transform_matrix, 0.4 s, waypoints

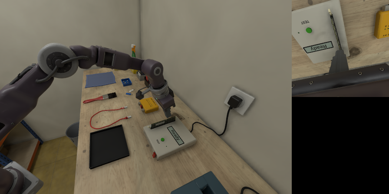R 589 -366 107, 24 -24 -94, 70 72 0, 0. Camera 190 -425 501, 74 32 -60, 40 -92 0
matrix: -0.675 0.697 0.243 0.589 0.654 0.717 -0.241 -0.366 -0.342 -0.003 -0.940 0.107; gripper: 0.000

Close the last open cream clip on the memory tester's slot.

matrix: -0.719 0.694 0.035 0.515 0.693 0.720 -0.035 -0.293 -0.049 -0.001 -0.999 0.095
